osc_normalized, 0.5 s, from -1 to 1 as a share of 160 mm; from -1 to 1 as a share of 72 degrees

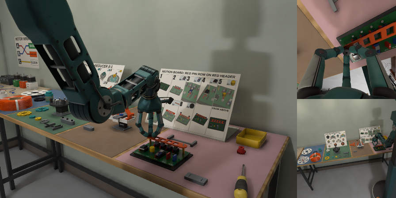R 541 115 62, 0 0 -100, -80 -60 0, 16, tips 0 -17 151, 15 9 152, -14 8 151. Base. Camera -104 -471 414, 72 66 -24, 67 -74 -2

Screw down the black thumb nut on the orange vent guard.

[0.001, 0.000, 0.016, -0.002, -0.004, 0.006, 0.73, 0.000, -0.082, 0.036, 0.095, 0.055, 0.051, -0.090, 0.053, 0.052, 0.000, 0.000, 0.000]
